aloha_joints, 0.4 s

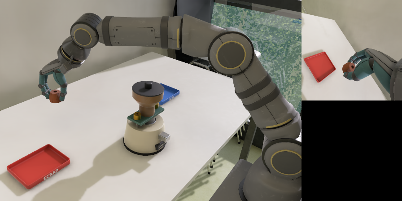R joints -13 33 15 63 -17 49 15, 604 222 960, -1 0 -100, 97 26 0, 26, tips 12 20 104, 21 58 105, 5 59 105. Torso joints 422. Base. Camera 27 594 1334, 50 -71 -50, -79 -61 6
[-0.225, 0.580, 0.264, 1.098, -0.297, 0.854, 0.261, 0.33, 0.012, 0.020, 0.104, 0.021, 0.058, 0.105, 0.005, 0.059, 0.105, 0.422, 0.000, 0.000, 0.000]

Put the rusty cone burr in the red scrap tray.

[-0.375, 0.816, 0.208, 0.998, -0.385, 0.725, 0.384, 0.14, 0.013, 0.038, 0.099, 0.019, 0.050, 0.103, 0.005, 0.051, 0.102, 0.422, 0.000, 0.000, 0.000]
